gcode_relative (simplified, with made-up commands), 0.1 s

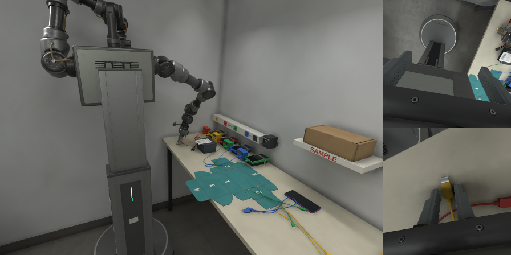R 300 -458 21, 6 30 -95, 98 -20 0, 24. L 261 -59 639, 0 0 -100, 0 -100 0, 110. Base. Camera -1071 98 653, 85 -41 -32, -43 -90 3

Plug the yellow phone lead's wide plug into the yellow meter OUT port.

T1 G91 G1 X0.2 Y0.9 Z-1.9
